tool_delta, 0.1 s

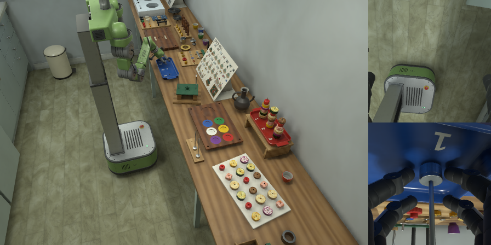R -151 1257 1975, 49 82 29, -50 0 86, 31, tips 18 -23 147, 18 24 146, -18 23 147, -18 -23 147. L -631 1207 2401, 0 100 0, 92 0 38, 126, tips 18 74 147, 18 -74 147, -18 -74 147, -18 74 147. Base. Camera 2141, 0 71 70, 100 0 0

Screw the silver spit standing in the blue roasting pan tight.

R501506499468500453499t500500500m500500499r500500500 L500500501500500500500
